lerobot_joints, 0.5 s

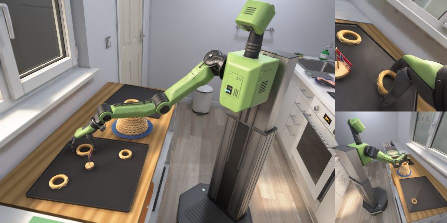R joints 44 17 50 -60 22, 698 -367 18, 2 1 -100, 87 -50 1, 89, tips 15 -5 125, 21 98 125, 4 99 125, -13 99 122. Torso joints 721. Base. Camera 957 546 758, -56 -67 -49, -79 61 7
{"j1.pos": 44.2, "j2.pos": 17.2, "j3.pos": 50.5, "j4.pos": -60.1, "j5.pos": 22.2, "grip.pos": 92, "thumb_x.pos": 15.1, "thumb_y.pos": -5.0, "thumb_z.pos": 124.6, "index_x.pos": 20.7, "index_y.pos": 98.2, "index_z.pos": 125.4, "middle_x.pos": 3.9, "middle_y.pos": 99.4, "middle_z.pos": 125.4, "ring_x.pos": -12.8, "ring_y.pos": 99.4, "ring_z.pos": 121.6, "t1.pos": 720.7, "forward.pos": 0.0, "left.pos": 0.0, "turn_left.pos": 0.0}

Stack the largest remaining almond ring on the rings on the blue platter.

{"j1.pos": 44.2, "j2.pos": 17.2, "j3.pos": 50.4, "j4.pos": -60.1, "j5.pos": 22.2, "grip.pos": 63, "thumb_x.pos": 15.1, "thumb_y.pos": 9.9, "thumb_z.pos": 125.4, "index_x.pos": 20.9, "index_y.pos": 87.8, "index_z.pos": 126.2, "middle_x.pos": 3.9, "middle_y.pos": 93.7, "middle_z.pos": 125.3, "ring_x.pos": -12.7, "ring_y.pos": 89.1, "ring_z.pos": 121.6, "t1.pos": 720.7, "forward.pos": 0.0, "left.pos": 0.0, "turn_left.pos": 0.0}
